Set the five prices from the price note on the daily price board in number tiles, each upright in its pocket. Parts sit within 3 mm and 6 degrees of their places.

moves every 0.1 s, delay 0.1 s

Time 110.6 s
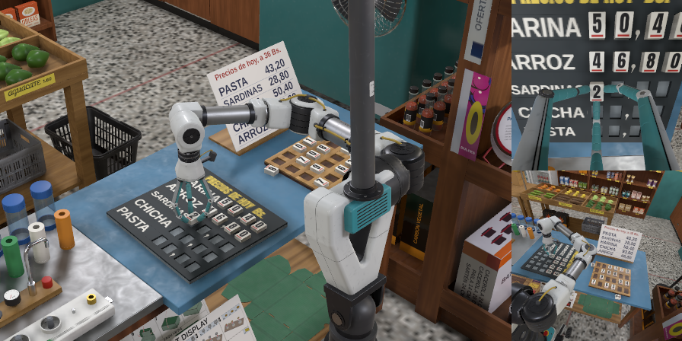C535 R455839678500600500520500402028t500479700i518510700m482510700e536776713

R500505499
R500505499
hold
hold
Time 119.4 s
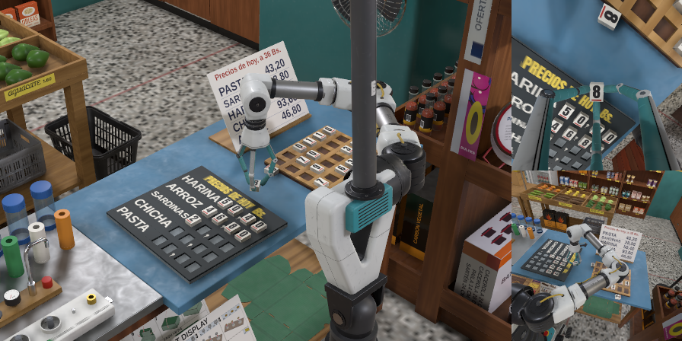C535 R496833705500600500570500429029t500479700i518510700m482510700e580772729

R443499436499529500500
R443499436499529500500
R445499438500528500500
R449499442500526501500
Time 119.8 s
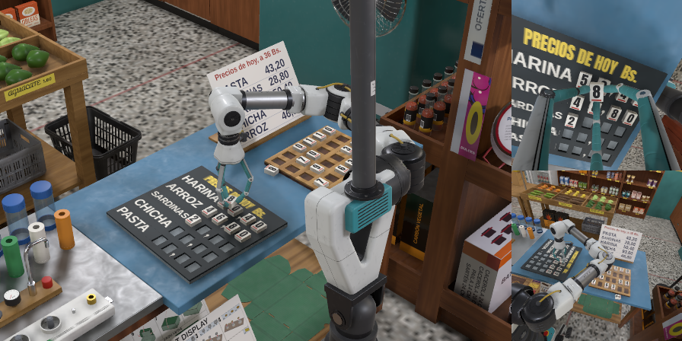C535 R478833685501600499545499411029t500479700i518510700m482510700e556773724

R456501450500522501500
R465504459500518501500
R475507471500513501500
R484508480500509501500
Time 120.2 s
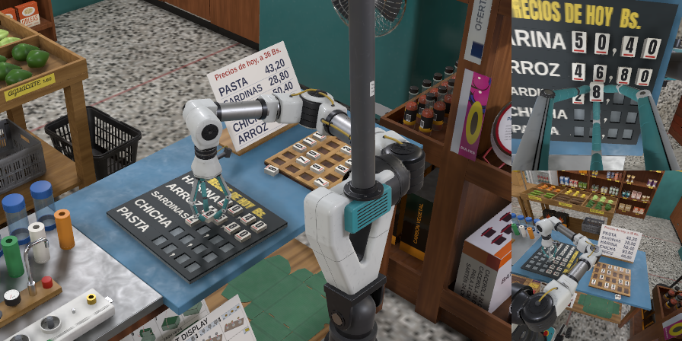C535 R465834672500600500524500403029t500479700i518510700m482510700e541774716

R491506489
hold
hold
R500499498
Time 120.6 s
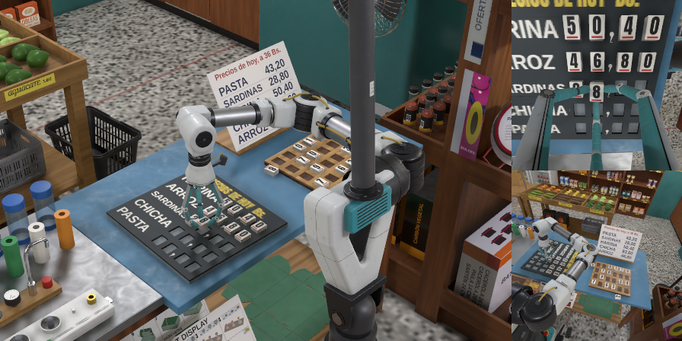C535 R463836669500600499520500402029t500479700i518510700m482510700e539775715

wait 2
R500503498500499500500
R500506498501498500500
R500508498
R500507498
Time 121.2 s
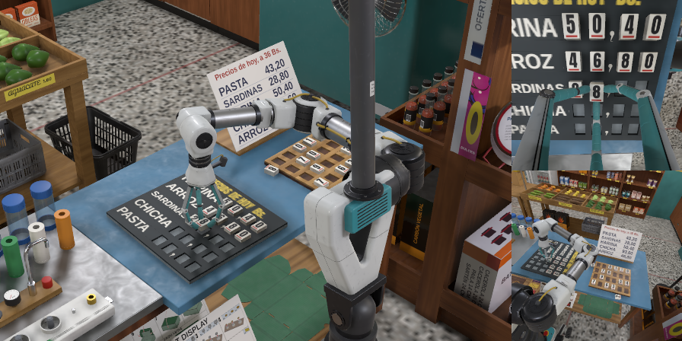C535 R463837669500600500522500402029t500479700i518510700m482510700e539776715

R500506499500499500500
R500506499
R500506499
R500505499
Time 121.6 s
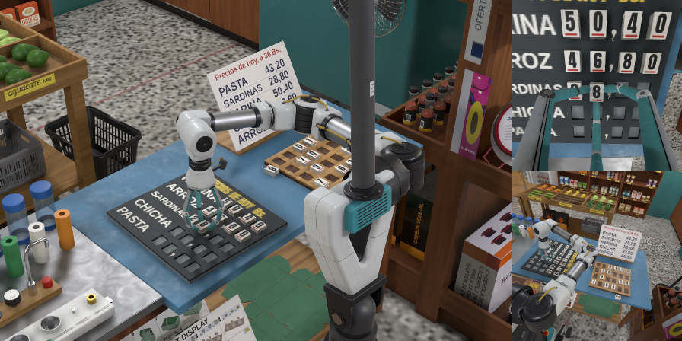C535 R463840669500600500522500403029t500479700i518510700m482510700e539777714

hold
hold
hold
Rt500501499i499500500m501500500
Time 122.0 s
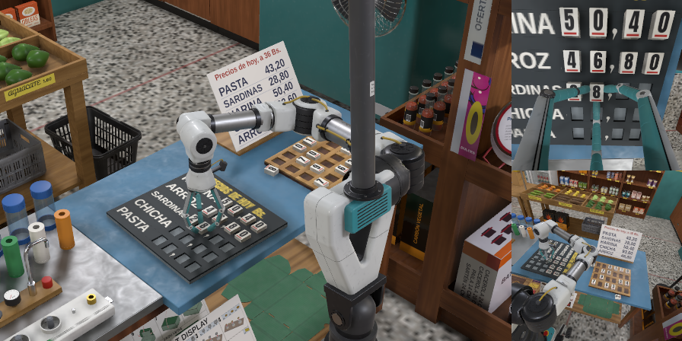C535 R463840669500600500522500403029t500479700i518511700m482510700e539777714

Ri499500500m501500500
Rt500499500i501500500m499500500
Rm499500500
Rt500498501i501500500m498501500
Rt500498500i502501500
Rt500495500i504502500m497502500
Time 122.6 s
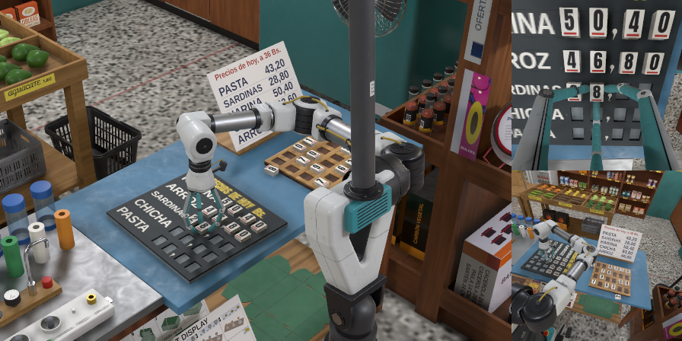C535 R463840669500600500522500403034t500477701i520512700m480511700e539777714

Rt500496499i503501499m498501499
Rt500498499i501500499
hold
hold
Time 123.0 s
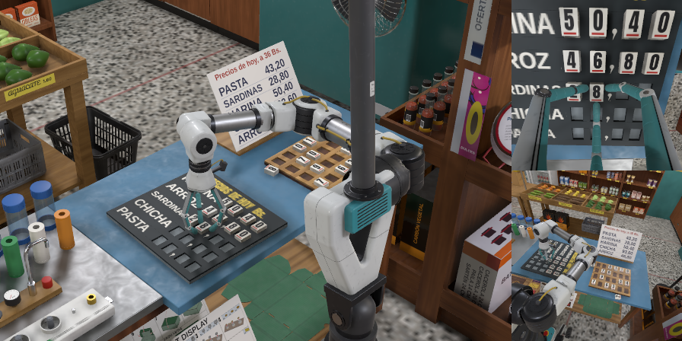C535 R463840669500600500522500403038t500475699i522513699m478512699e539777714

hold
R500498499t500499500
hold
R500496499
R500491499
R501486499
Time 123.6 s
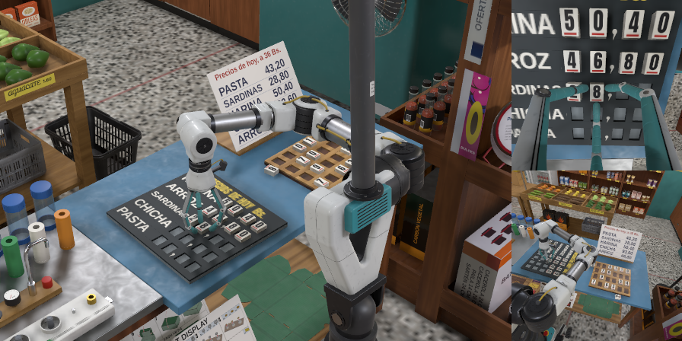C535 R463840669500600500522500403039t500474699i522513699m478512699e539777715

R503483503t500501500
R507483509
R514486520500499500500
R522489532500498500500
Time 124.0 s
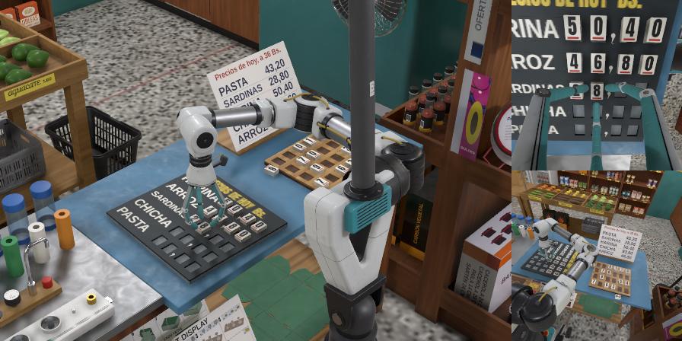C535 R464835671500600500522500403038t500475699i522513699m478512699e541774716

R532493547500496499500
R540496560500495499500
R546498568500495499500
R548499571500495500500
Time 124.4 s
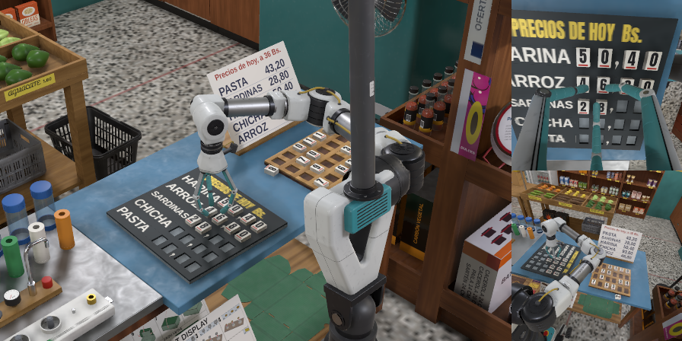C535 R472833683500600500526500403038t500475699i522513699m478512699e552774722

R549499571501495500500
R548499571501495500500
R548499572501495499500
R548499572500495499500
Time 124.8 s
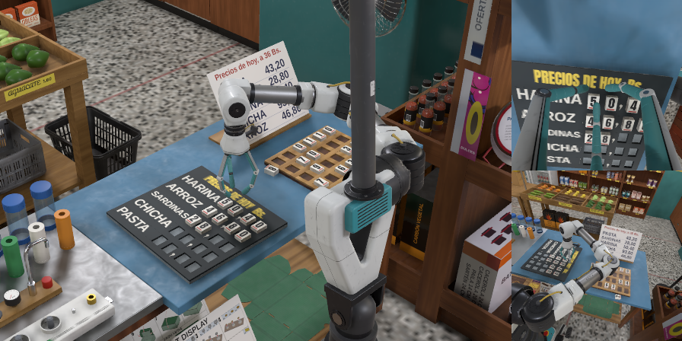C535 R490833709499600500532500405038t500475699i522513699m478512699e578774729

R547498569500495499500e555495504
R544499564500495500500e549495502
R537502554501496500500
R530506544501496500500
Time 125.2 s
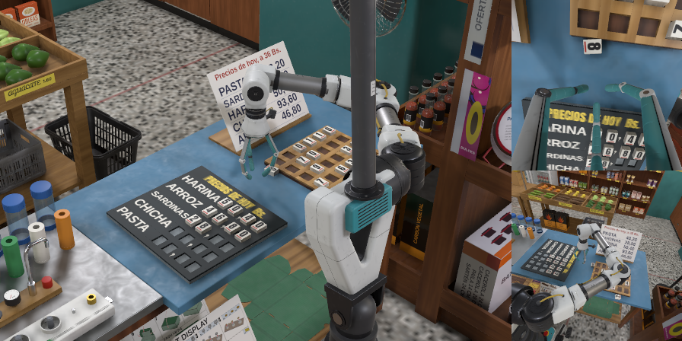C535 R503833728500600499536499407038t500475699i522513699m478512699e591772730

R521511531
R514513520
R508510510
hold
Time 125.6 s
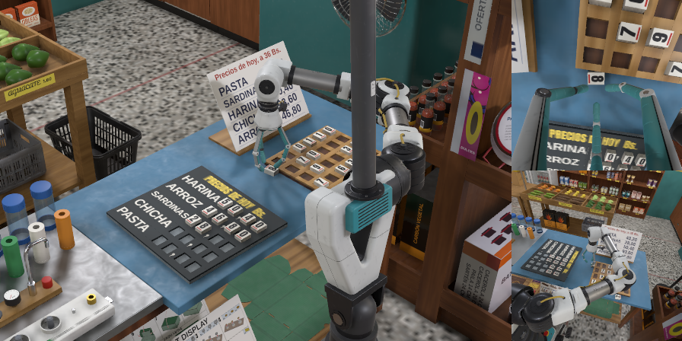C535 R511837741500600499540500408038t500475699i522513699m478512699e599773729

hold
R500500499
hold
hold
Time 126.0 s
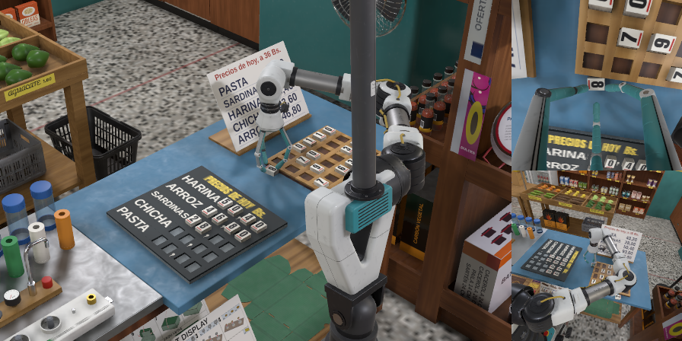C535 R512838742500600500539500408038t500475699i522513699m478512699e600773729

Rt500492500i507504500m511494500
Rm513493500
Ri505503500
hold
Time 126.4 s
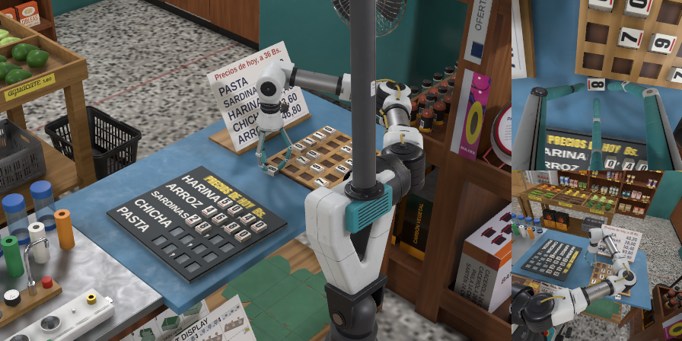C535 R512838742500600500539500408039t500467699i529517699m490506699e600773729

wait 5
R500500500
R500503502
R500507502
R500509501
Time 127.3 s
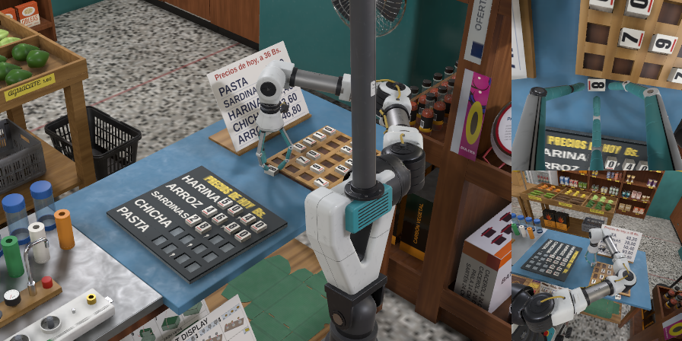C535 R512839742500600500539500408039t500467699i529517699m491505699e600774729

R500510499
R500509499
hold
hold
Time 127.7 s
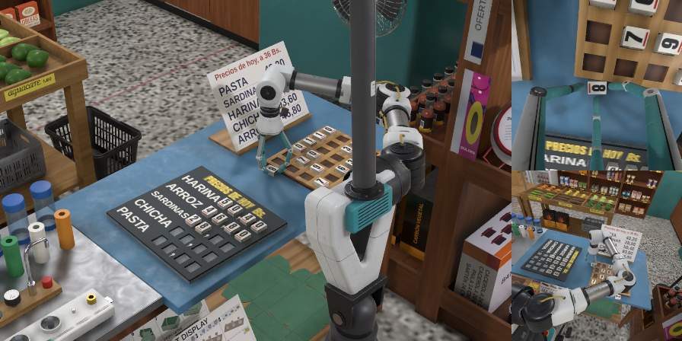C535 R512843743500600500540500408039t500467699i529517699m491505699e600775729

hold
hold
Rt500509500i491494500m504498500
Ri486490500
R500499498i490493500
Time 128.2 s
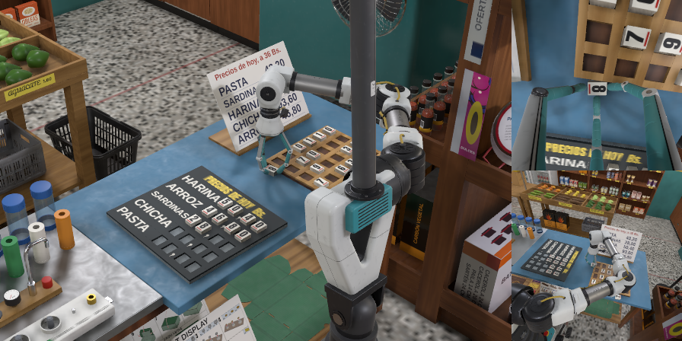C535 R512843743500600500539500408029t500472700i523514700m493504700e600775729

Rt500506500i492494499m502499500
Rt500509500i492494498m504499500
Rt500512498i492492496m506498499
Rt500514497i491491495m507497498
Rt500515496i491489495m508496497
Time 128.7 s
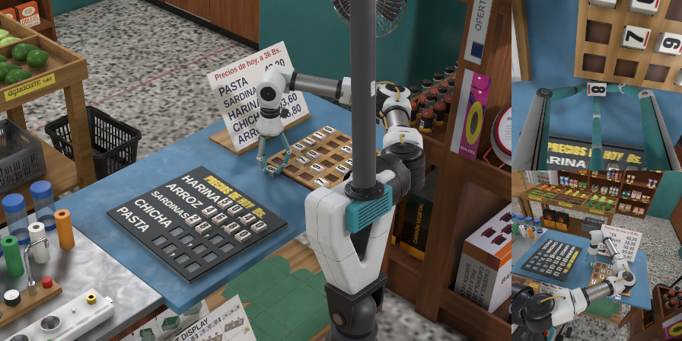C535 R512843742500600500539500408027t500474701i522515700m493504701e600775729

Rt500516495i490487494m508495496
hold
hold
hold
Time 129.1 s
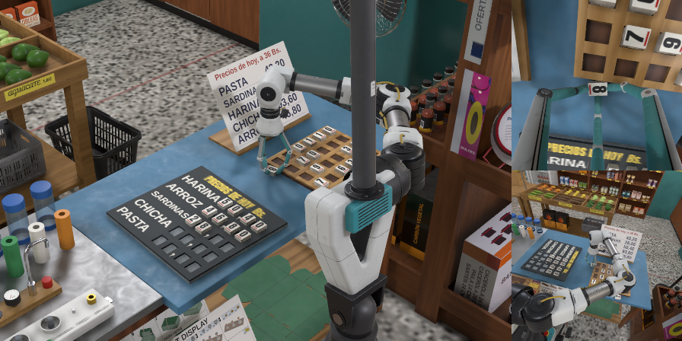C535 R512843742500600500539500408027t500477699i525515699m496506700e600775729

R500487499
R499476498
R497471494500498500500
R495474488500495500500
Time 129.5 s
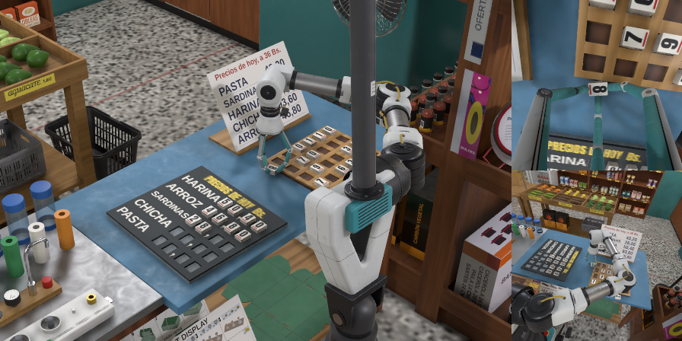C535 R512841743500600500539500408027t500477699i525515699m496506700e600774729

R491481477500490500500
R486486465500485500500
R479491449500478500500
R474495437500472500500
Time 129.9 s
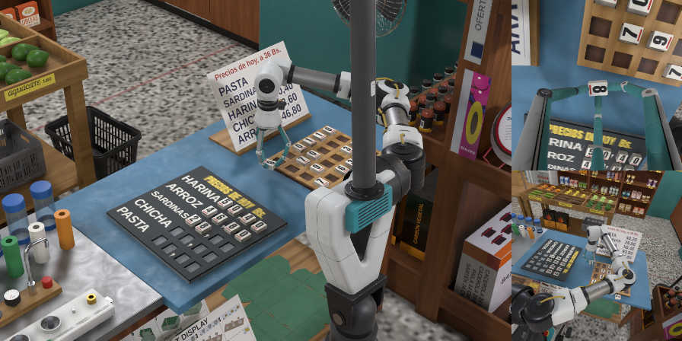C535 R509833735500600500549500413027t500477699i525515699m496506699e596772730

R471498428500468499500e466500500
R470498425500466499500
R469498424500466500500
R469499424500466500500
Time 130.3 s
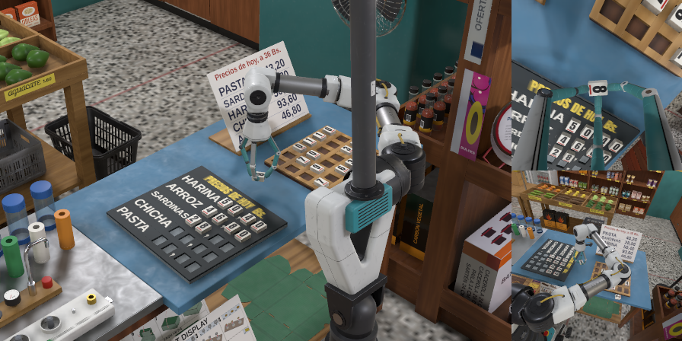C535 R500833714500600500576500435027t500477699i525515699m496506699e584772730

R469499424499466500500
R469499424499466500500
R469499423499466500500
R469499424500466500500
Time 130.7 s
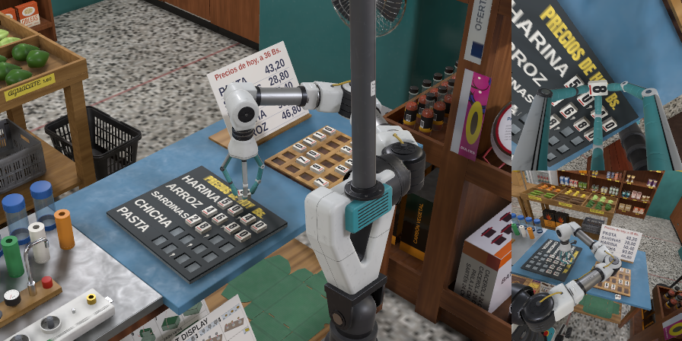C535 R489833691500600500594500467027t500477699i525515699m496506699e566773727

R471499427500467500500
R473499432500469501500
R477501441499474501500
R481503452499479501500
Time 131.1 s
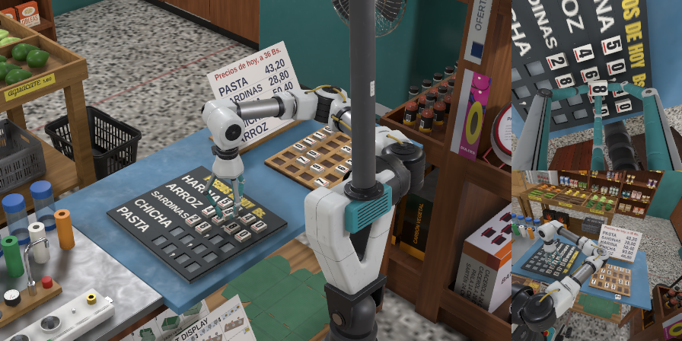C535 R480833668501600500600499502027t500477699i525515699m496506699e548773720

R486506466499485500500
R491507477500490500500
hold
R499503493
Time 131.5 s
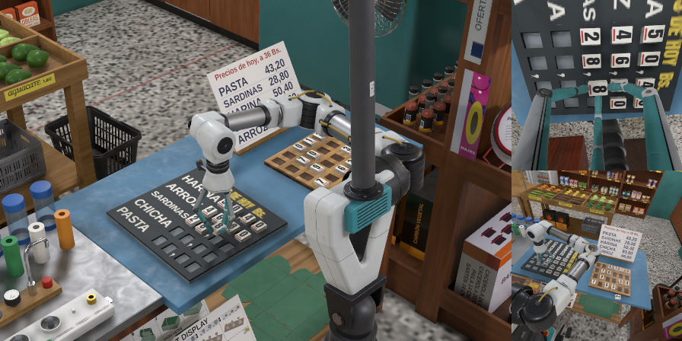C535 R475835658500600500598500519027t500477699i525515699m496506699e540774716

R500501497500499501500
R500500498
hold
hold
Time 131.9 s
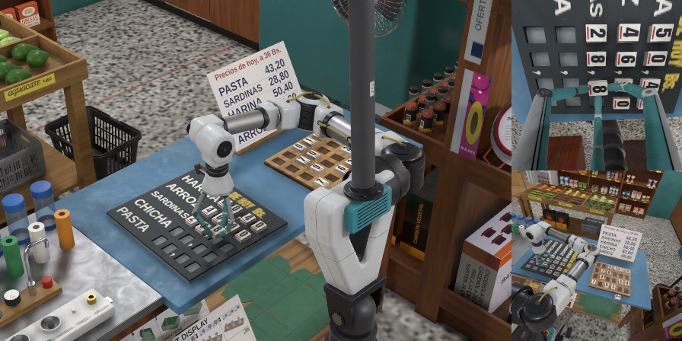C535 R475835657500600500598500520027t500477699i525515699m496506699e540774716

R498501497500504500500
R497503496500507500500
R496505496500507499500
R498506497
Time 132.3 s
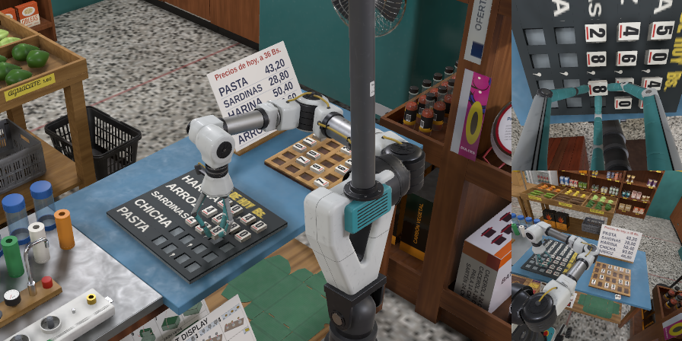C535 R474836656500600500599500516027t500477699i525515699m496506699e540775715

R499506498500502500500
R500506499
R500506499
R500505499
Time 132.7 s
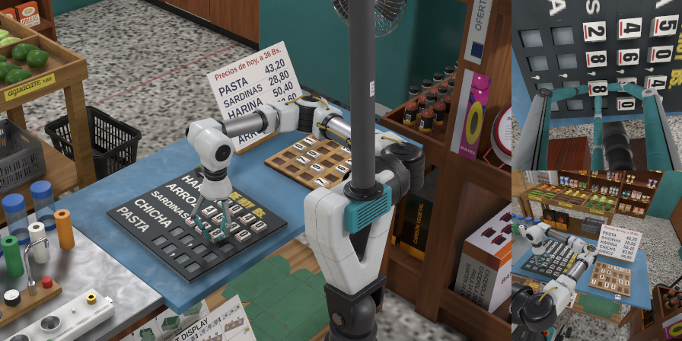C535 R474839656500600500599500513027t500477699i525515699m496506699e540776715

R500505499
R500505499
hold
hold
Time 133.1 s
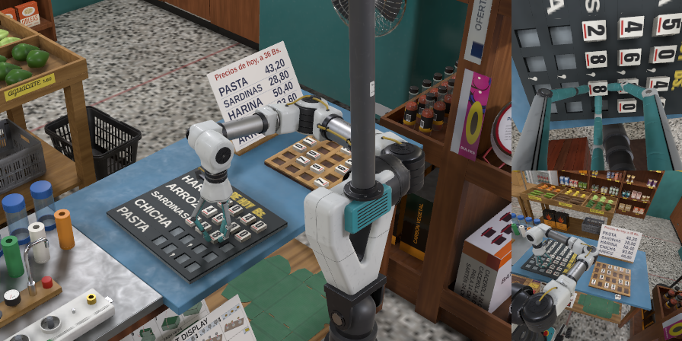C535 R474840656500600500599500513027t500477699i526515699m496506699e540777715

hold
hold
Rt500488500i503502501m500500501
Rt500484500i504503502m500500501
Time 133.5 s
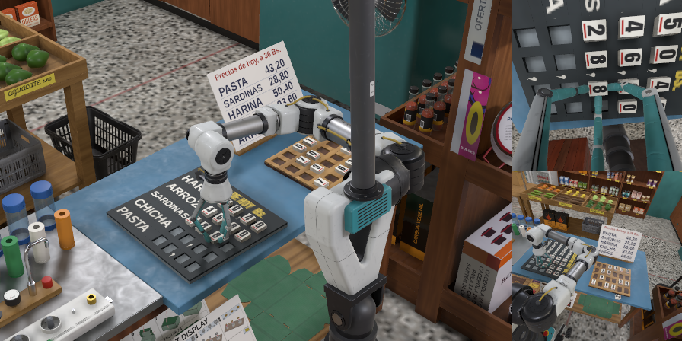C535 R474841656500600500599500513029t500475699i526515699m496506700e540777715

Rt500483500m501500500
Rt500497500m501500499
Rt500506500i499500500m501499498
Rt500509500i498499499m501498497
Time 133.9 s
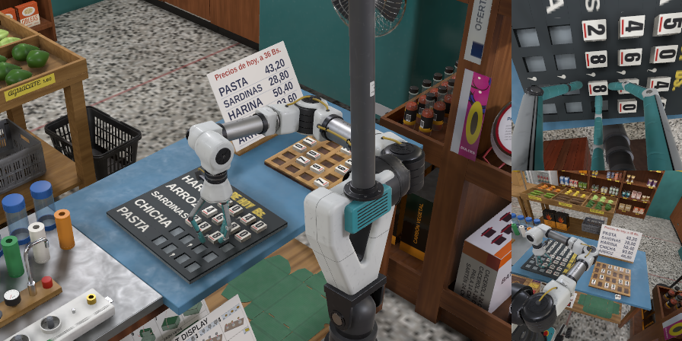C535 R474840656500600500599500513039t500464699i528517700m496507699e540777715

Rt500506500i497498498m501497498
Ri496497498
Ri499499500m502497501
Rm502498503
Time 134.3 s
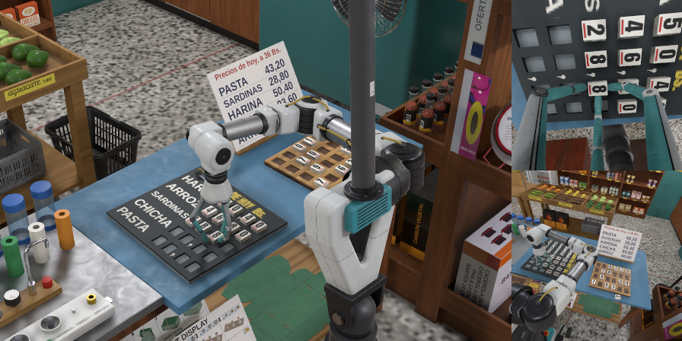C535 R474841656500600500599500513032t500470699i526515699m496506698e540777715

Ri501499501m503498503
Ri501499501
Rm503499500
R499501499m502500497
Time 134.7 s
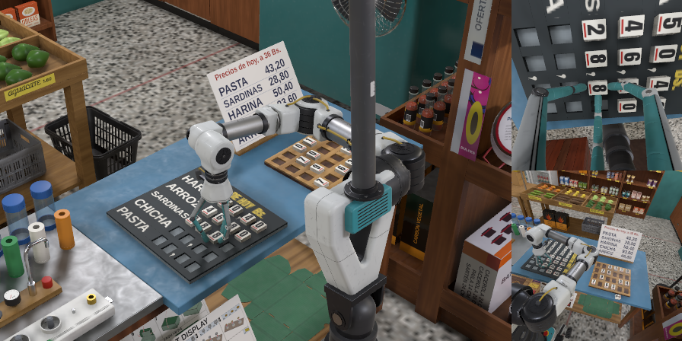C535 R474840656500600499599500513033t500470699i528515700m497506702e540777715

R499500499i499500500m500501496
R499495499i498500499m498502497
R500489499i498500498m499501496
R500489498i497499498m500500499
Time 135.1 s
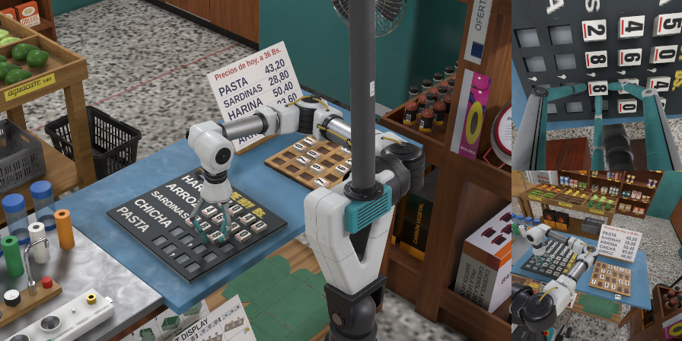C535 R474839656500600500599500513034t500470699i526516699m495507697e540777715

R500492498i499500499m501499501
Ri501500501m501499503
Rm500499502
Rt500499500m498498501
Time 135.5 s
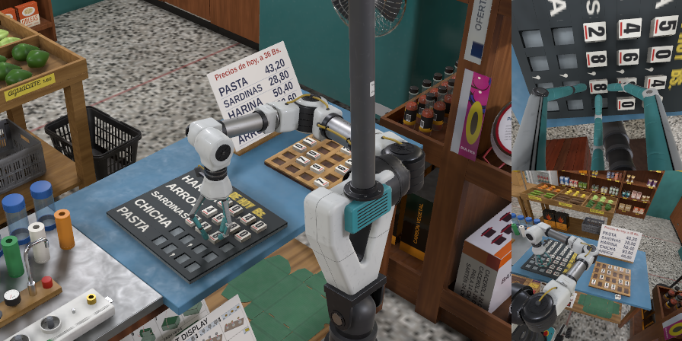C535 R474838656500600500599500513033t500470699i526516699m496507699e539776715

Rm497498500
R501498500t500503500i497498500m481508500
R503493503
R507488509
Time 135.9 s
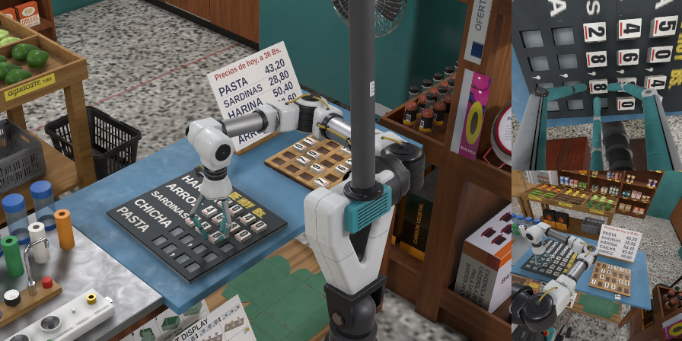C535 R474837656500600500599500513040t500472699i524514699m481512699e540775715

R515486520
R523488532500499500500
R534492547
R542495559500498499500
